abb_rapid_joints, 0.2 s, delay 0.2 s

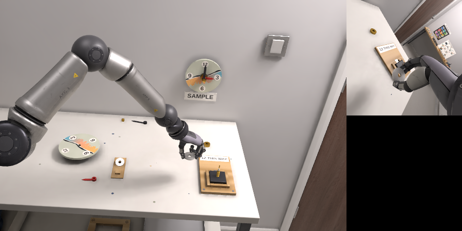R joints 147 39 -66 96 33 -3 -7, 209 -660 114, 0 1 -100, -1 -100 -1, 31, tips 13 16 105, 20 61 105, 5 59 105, -8 36 46. Torso joints 785. Base. Camera -615 -349 830, 81 -24 -54, -24 -97 6
MoveAbsJ [147.1,39.0,-65.9,96.0,32.7,-3.2,-7.2], vmax, fine, tool0;
g_MoveTo 31.0;
Set_thumb [12.8,16.3,104.5];
Set_index [20.1,60.6,105.5];
Set_middle [5.0,59.0,105.1];
Set_ring [-8.3,36.1,46.5];
Set_torso [784.6];
Set_base [0.0,0.0,0.0];

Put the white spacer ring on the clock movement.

MoveAbsJ [140.1,55.3,-68.1,66.3,30.7,-17.6,-5.9], vmax, fine, tool0;
g_MoveTo 16.1;
Set_thumb [13.7,27.9,102.4];
Set_index [19.2,53.8,104.1];
Set_middle [5.0,53.7,103.8];
Set_ring [-8.2,36.1,46.4];
Set_base [-0.1,0.0,0.0];
